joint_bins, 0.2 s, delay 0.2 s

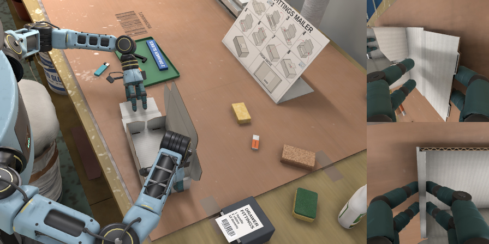R joints 76 41 -80 98 83 -86 -38, 484 -132 52, 0 13 -99, -7 99 12, 3, tips 18 -17 129, 19 1 130, -19 1 130, -19 -18 130. L joints 27 59 -33 97 107 -73 -71, 463 208 40, 4 -74 -67, -4 67 -74, 38, tips 19 26 131, 19 -28 131, -19 -27 131, -19 27 131. Torso joints 638. Base. Camera 270 -739 1061, 24 62 -75, 96 -28 8

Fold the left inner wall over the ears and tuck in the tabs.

132 115 122 123 121 117 137 0 128 128 128 128 128 128 128 128 128 128 128 128 120 118 140 126 153 126 120 0 128 117 122 128 143 118 128 144 118 128 112 118 128 128 128 128
